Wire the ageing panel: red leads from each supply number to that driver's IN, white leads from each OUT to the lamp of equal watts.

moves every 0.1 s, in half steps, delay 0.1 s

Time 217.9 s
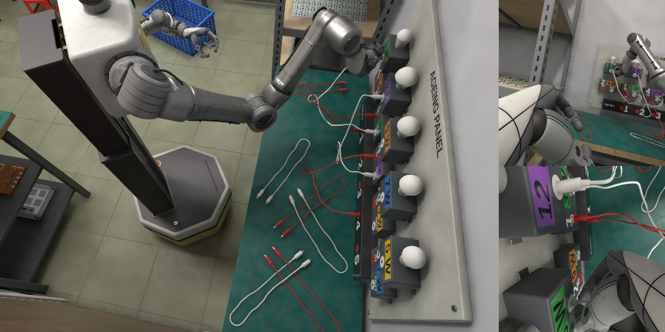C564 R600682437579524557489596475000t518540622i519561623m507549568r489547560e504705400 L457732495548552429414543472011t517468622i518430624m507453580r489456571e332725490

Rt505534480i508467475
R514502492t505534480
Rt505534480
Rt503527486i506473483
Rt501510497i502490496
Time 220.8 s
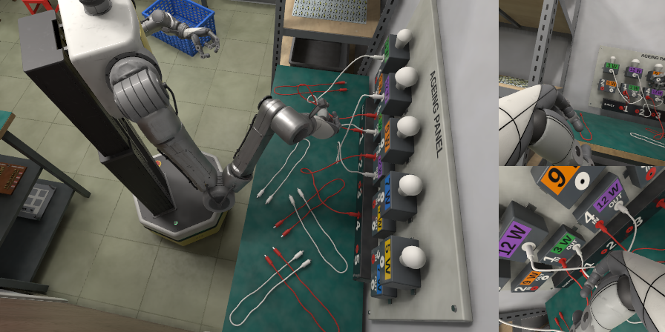C564 R559694393527529592567563461011t517532622i518570623m507547580r489543571e472729340 L458732495548552429414542473011t517468622i518430624m507453580r489456571e332725491

R477540439484472482500
R478540441486472481500
R478538441485470479500
R478538441483470480500
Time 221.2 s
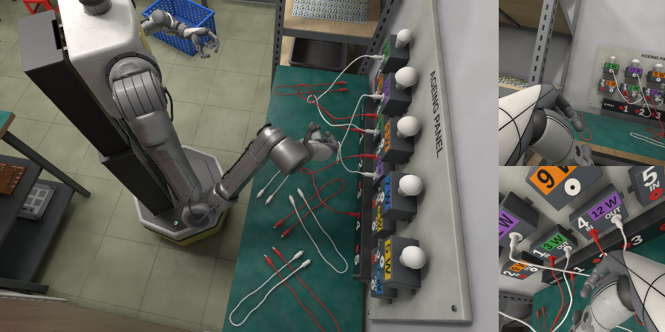C564 R554704380511537592583548471011t517532622i518570623m507547580r489543571e458728326 L458732495548552429414542473011t517468622i518430624m507453580r489456571e332725491

R478540441484472482500
R476538442484472482500
R476538442483472480500
R476538442483472480500
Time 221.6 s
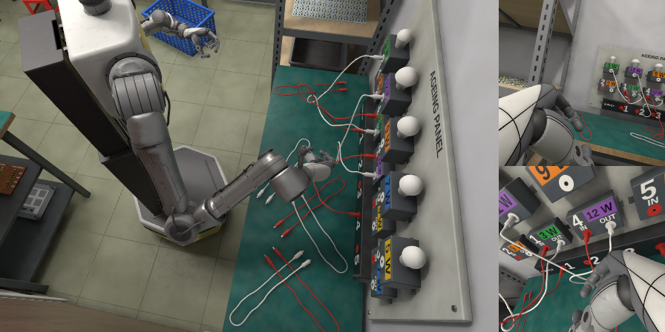C564 R548713367498548588594532485011t517532622i518570623m507547580r489543571e448723314 L458732495548552429414542473011t517468622i518430624m507453580r489456571e332725491

R476538442486472481500
R474538443486472481500
R475540445483472480500
R479546447484472482500
